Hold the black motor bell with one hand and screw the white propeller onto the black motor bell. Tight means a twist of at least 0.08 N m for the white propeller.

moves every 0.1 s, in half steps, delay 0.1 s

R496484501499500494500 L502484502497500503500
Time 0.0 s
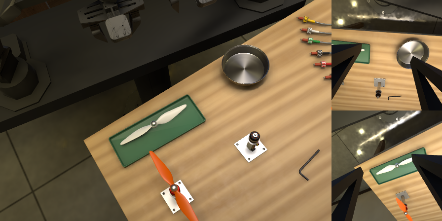C564 R456667383498600500592502539066 L503666403501600502593498538066

R495484497496496493500 L499490494493506504500
R492488493493492487500 L494502481489518506496
R489490488488484482500 L486518462481532508500
R484490483482478475500 L478536446475546510497
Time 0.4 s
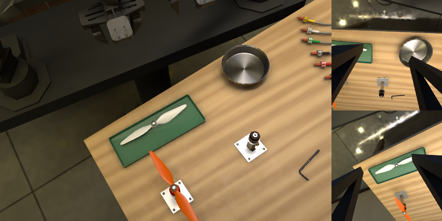C564 R456668382499600499591502541066 L502668402500600499595500533062

R481490480477472470500 L475546432472554510500
R481492480475470469500 L471550424470558513500
R481494480474468467500 L472554420470558513500
R483496479474468467500 L472558418470558513495
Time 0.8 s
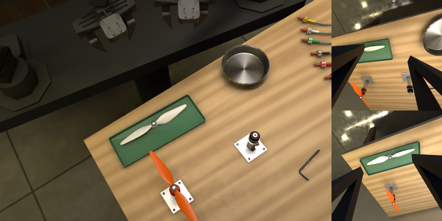C564 R454670379510599490585497552066 L498675393494599488600507506059

R483496477475468469500 L470560421472558512500
R485496477475468469500 L468558421470560513500
R484496475475468469500 L466558421470560513500
R484496473474470467500 L468556421470560513495
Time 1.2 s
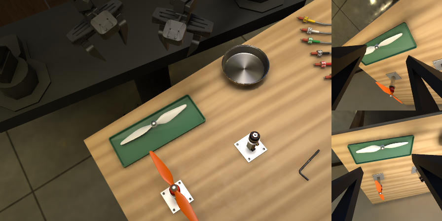C564 R452672375529594480572493569066 L492687379481595477593511466054

R483494469474472467500 L468556421470558513500
R484496467474472467500 L468556421472558514497
R484496467475470469500 L466554421472558514500
R485496469475470469500 L467552423472556514497
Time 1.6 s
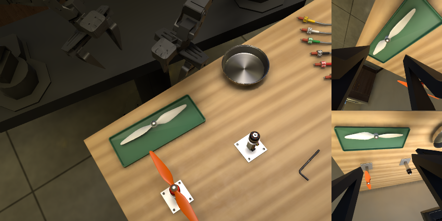C564 R450675372546585475558493581066 L487698368467590473575508434046

R485496470475470469500 L464544428474546514500
R486496472477470468500 L461542437478532513500
R488494474477474470500 L463540451486518509500
R489492476481478471500 L465534463490508508497
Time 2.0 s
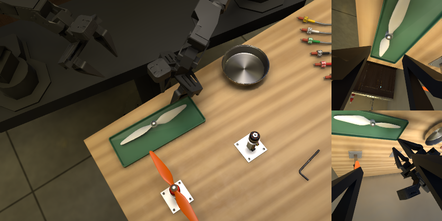C564 R449677367562574474541497591066 L482710358456586474555503417043

R489490480484482475500 L469522472
R491488486487486480500 L473508479
R494486489493492485500 L476494485
hold
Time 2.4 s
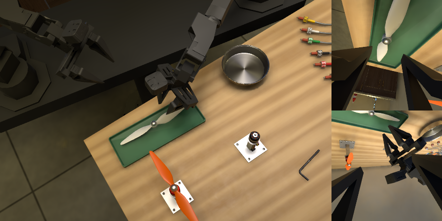C564 R447678365572565476531502595066 L479718355454585474554503416040

R497484497
hold
hold
L486478491495502503500
L479488488494502501500
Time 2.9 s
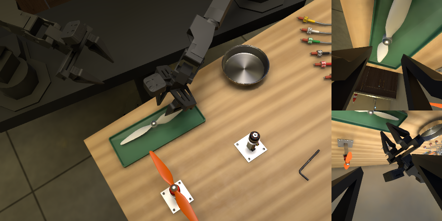C564 R447678364573564477530501596066 L478719354454585474554503416040

L468504487
L460518484492502500500
L455524483
L457522481
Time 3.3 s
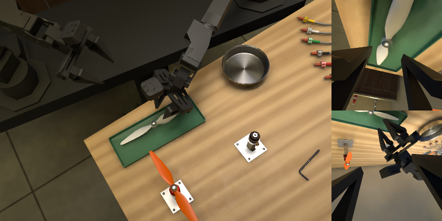C564 R447678364573564477530501596066 L476723353455586474553502415040

L463514480
L471506480495500503497
L478496482495500503497
L480488486
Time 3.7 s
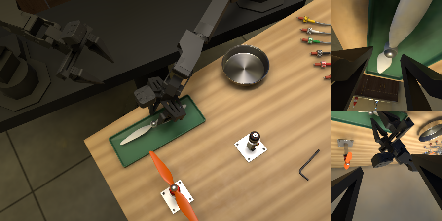C564 R447678364573564477530501596066 L471730351456586474553501415037

L483482489
hold
hold
hold
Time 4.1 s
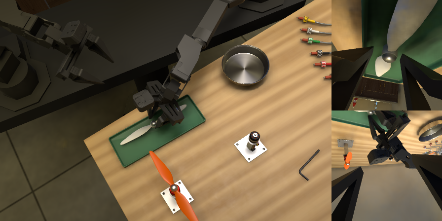C564 R447678364573564477530501596066 L470733350456586474553501415037

L489472494495500503463
hold
hold
hold
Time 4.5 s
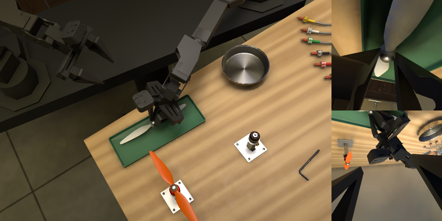C564 R447678364573564477530501596066 L470733350456586474553501415019

L489472496495500505500
hold
hold
L491472496
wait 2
L496462499
R498484498499500494500 L502446502
L521420503497496503500
R498484498 L546390504495492503500
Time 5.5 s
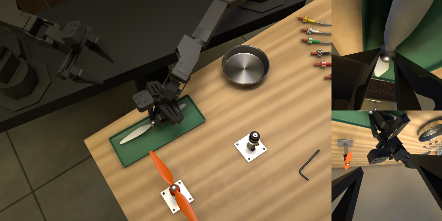C564 R447678365573564477529501596066 L470733350456586474553501415019

L577362495493482504500
L608350486491472506500
R509486494 L623356483491464506500
R528492486496502491500 L623368481491460504500
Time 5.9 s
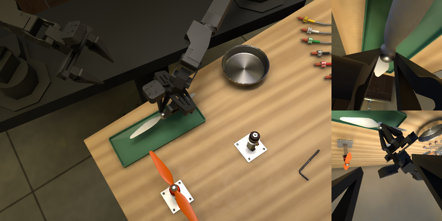C564 R447678365573564477529501596066 L481721352459587472560502420019

R554500476495502487500 L606382479491456504500
R583508467494502481500 L581398476490452502500
R602508461493502477500 L563410472490450502500
R612508459492502475500 L555416469490448502500
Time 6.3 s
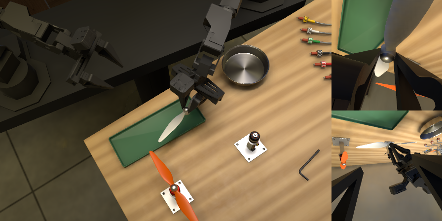C564 R455682362576561476530501595066 L497710348468587462578502438019

R614508458490500475500 L554418468490448500500
R616508458490500475500 L557408463488448501500
R616508458490500475500 L559404462486446501500
R616508458490502475500 L559408462486446501500
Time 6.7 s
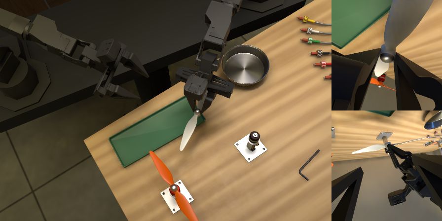C564 R472688356581552474530502595066 L505706345481587455593501463019

R615506456490502475500 L564418463488446501500
R611504457491502477500 L566432463488450501500
R609504457493502477500 L572454464492450502500
R610504459492500475500 L580468462494448501500
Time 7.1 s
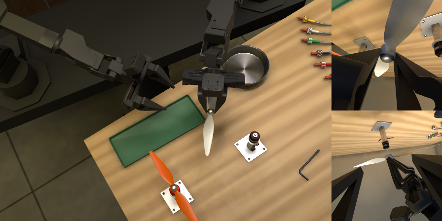C564 R488694350585544471531502595066 L514698340496586449600500492019

R608504462492500475500 L586472463494446501500
R602504463491500477500 L588474462494446499500
R593504465491500479500 L588476462494448499500
R585502467492500481500 L584478465494450499500
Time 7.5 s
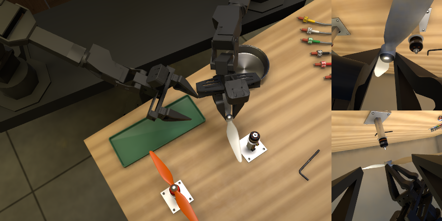C564 R504699345589536470531502595066 L527698335511586450598500521019

R577502471494500483500 L577480471494458501500
R574502471494500483500 L566484475494472501500
R572502472494502483500 L553486480
R572500472494502483500 L539486483
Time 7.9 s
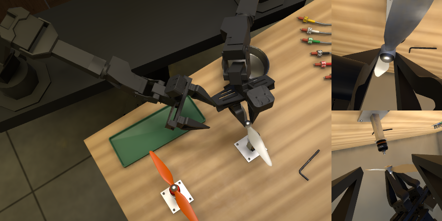C564 R516706341590530470531502595066 L538699331521586454592499540019

R572500472494500483500 L526484488
R572498474494500483500 L514484491
R568498475495500485500
R560494476495500485500
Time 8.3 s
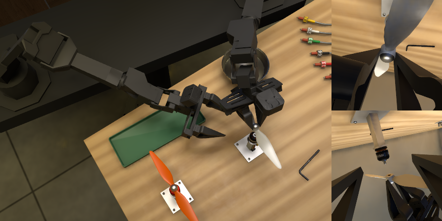C564 R526712337592525469532503595066 L542700330522586454591500542019

R551488481
R540482485497500488500
R530474487
hold
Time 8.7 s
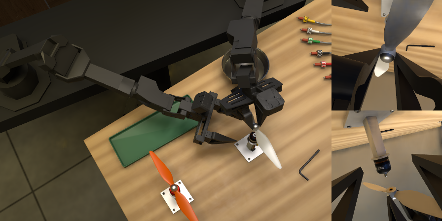C564 R533716335592523469531503595066 L542700330522586454591500542019

hold
hold
hold
L505484497
L505488497494498501500
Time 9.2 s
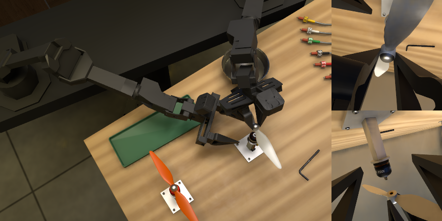C564 R534717334592522469531502595066 L542700330522586454591500542019

L507494496
L509496494
L509494494
L509492494494498499500
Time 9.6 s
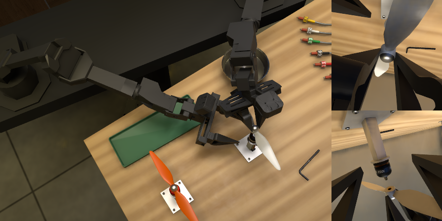C564 R534717334592522469531502595066 L542702330522586454591500542019

L507492494
L505490497
hold
hold
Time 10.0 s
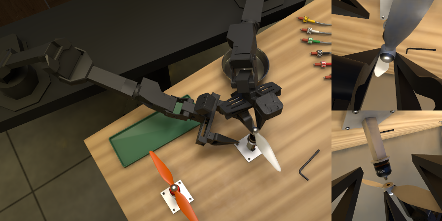C564 R534717334592522469531502595066 L542704329522586453590500543019

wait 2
L502482498496500501500
L499486496
L495488497
L493490497496502501500
L491488498
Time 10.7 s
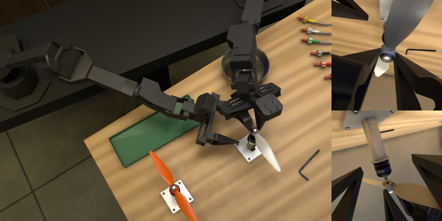C564 R534717334592522469531502595066 L542705329522586454590499543019

L492488500494502501500
L494488499
L494488499
hold
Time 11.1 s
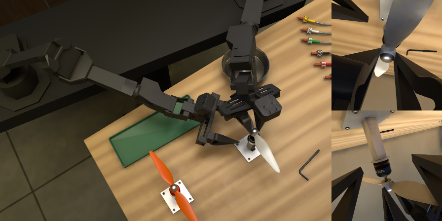C564 R534717334592522469531502595066 L542706329522586453591499542019

hold
L500480500
L506474499
L508474498
L510474498
L510476498
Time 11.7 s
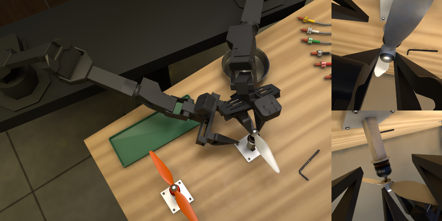C564 R534717334592522469531502595066 L542706329522585453591500541019

L510480498
L510484498
L510488498
hold
hold
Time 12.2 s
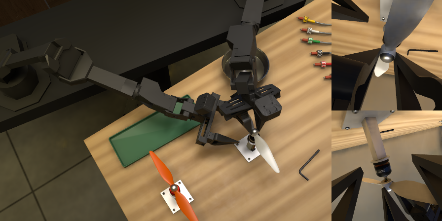C564 R534717334592522469531502595066 L542706329522585452591500541019

L510480498
L509474496
hold
L511474494
L509476494
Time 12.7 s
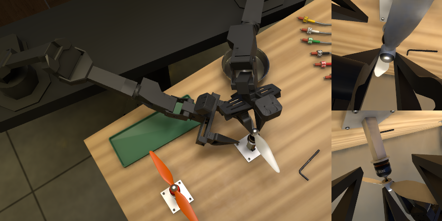C564 R534717334592522469531502595066 L542706329522586453591500541019

L509480494
L509484494
L507488494
hold
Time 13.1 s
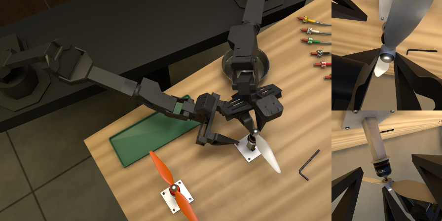C564 R534717334592522469531502595066 L543706329521586453591500541019

hold
hold
L508480500
L510474500497498503500
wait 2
L510476500
L510478500
L510484500496498501500
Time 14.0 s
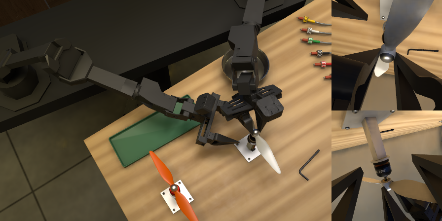C564 R534717334592522469531502595066 L543706328521585452591501541019

L510486500
L510488500
hold
hold
L508480500
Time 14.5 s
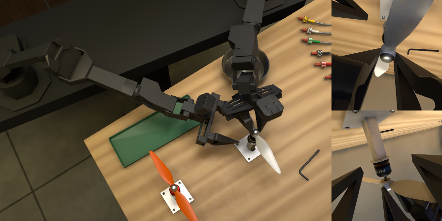C564 R534717334592522469531502595066 L543706328521585452591501541019

L508474498
hold
hold
L505476497
L505478497
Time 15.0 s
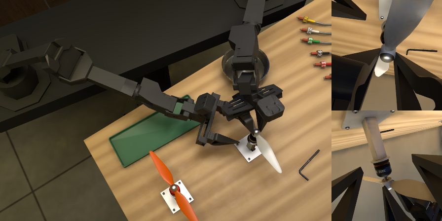C564 R534717334592522469531502595066 L543706329521585453591500542019

L505482497
L505486497494498501500
L505488497
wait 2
L506484499496500501511
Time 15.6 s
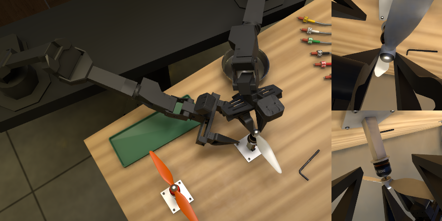C564 R534717334592522469531502595066 L543707329521585452591501542019

hold
hold
hold
R502456498498500492495 L500464500
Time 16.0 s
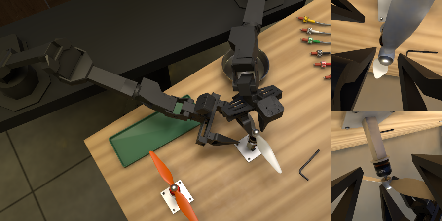C564 R534717334592522469531502595066 L543708329521585453591500542030

R492448502499496494500 L495446503495500503500
R480440504499494494490 L490422512495500503505
R469426507496490493500 L485396518
R462404502492486490491 L485382526488508503505
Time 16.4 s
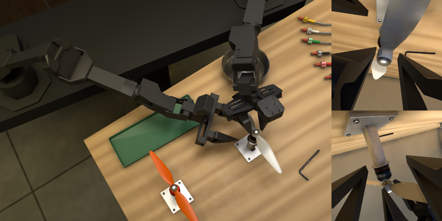C564 R533719336592524471530500595052 L543707330522586455590500543033

R460402496492484490500 L489378533482522504500
R463406490492482492489 L500396539478538503504
R467410483490482492500 L514424544474550504500
R474410475490482494490 L526446545472556504505
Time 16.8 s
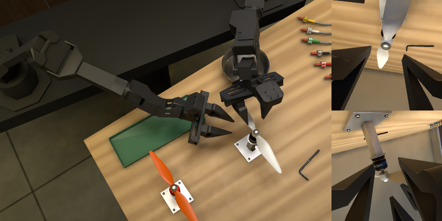C564 R528714337595524478523499597032 L541697335517585451594501533042

R482410467491482496500 L533456546472560504500
R487408458491480496489 L533460546470560505504
R494402452489480496500 L529460547471562506500
R497402449487480495489 L526462543469558507500
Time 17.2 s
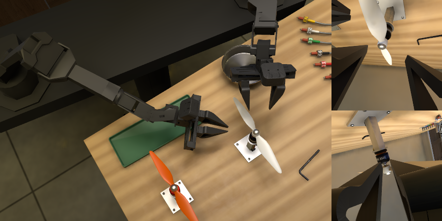C564 R524711333596526487514498599011 L545696342497580440600502499051

R500418455489482498500 L522468536463552510500
R502442465490484500500 L517476521460538515500
R505460476492488502500 L507484505457522520500
R507464486492490500500 L502490491458510524503
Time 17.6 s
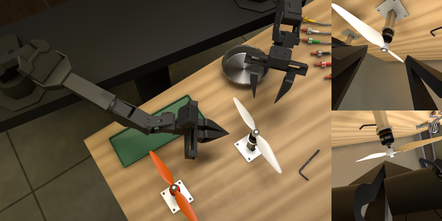C564 R524703327596526496504501600000 L548697348475571434594501465051

R508466492494492499500 L499494486459502526500
R511468494496494499500 L502498483460500525500
R511470495496496499500 L506510480463498527500
R511472495496498499500 L506520480465496526500
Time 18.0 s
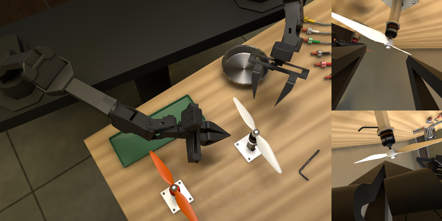C564 R525703326596529501498502600000 L547698347462552423590500456054

R512472497496498499500 L507522478465498528500
R513474501496498499500 L505522478463498529500
R513472505496498499500 L505518478465500526500
R514470507496496499500 L508512482470498521500
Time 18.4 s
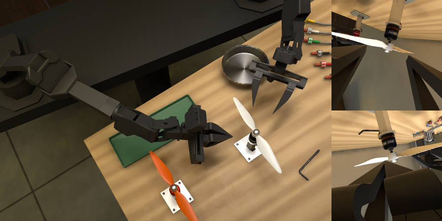C564 R526704326595532502497502600000 L547703344457535417589500454054

R512468510 L507504486477498515500
hold
R508464508
hold
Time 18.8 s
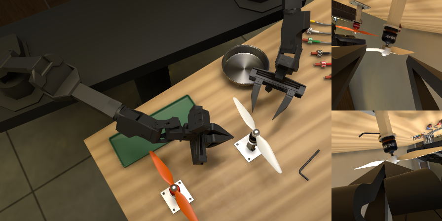C564 R527705326594534503496503600000 L547707342454518413589503454054

hold
L500488492494500501500
L490490482489500505497
L481494467483500506500
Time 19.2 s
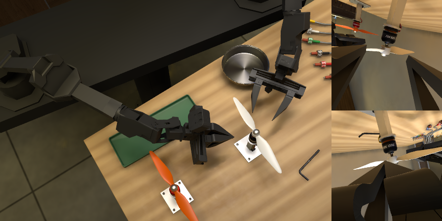C564 R527705326594535503496503600000 L547708342454517413589503454054

L471494451477502507503
L465492444475502508500
L465490442477502507500
L472484447481500506500
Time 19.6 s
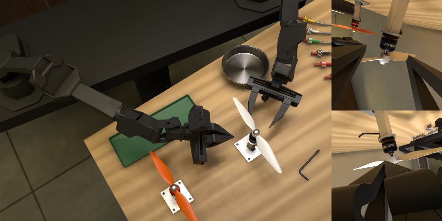C564 R527705326594535503496503600000 L545710337454511412589502454055

L476480454487500505503
L482476463489500505500
L485474470
L491474477
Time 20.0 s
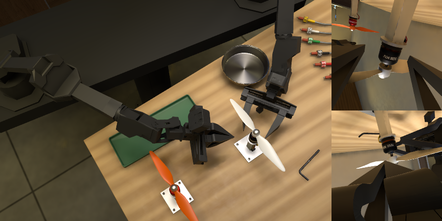C564 R527705326594535503496503600000 L541712330453504412588502453058

hold
hold
hold
L502472489
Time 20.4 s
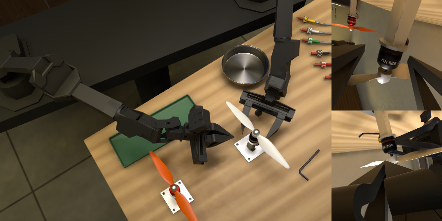C564 R527705326594535503496503600000 L540712328453503412588502453058

L522464481
L544456468493500504500
L549458461
L547462455
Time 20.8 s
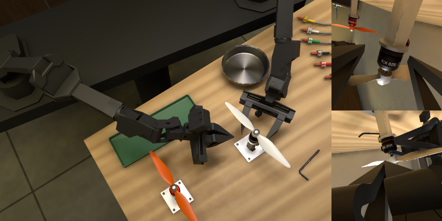C564 R527705326594535503496503600000 L540713328452504412588502452058

L534464449
L517464447
L502464446
L499464451
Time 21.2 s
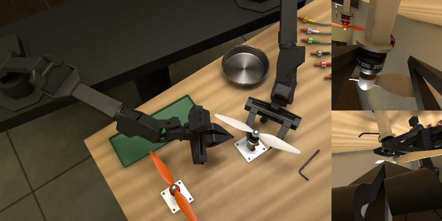C564 R527705326594535503496503600000 L543713322452503413587502452058

L484456475
L472450504
L484442538
L502438563
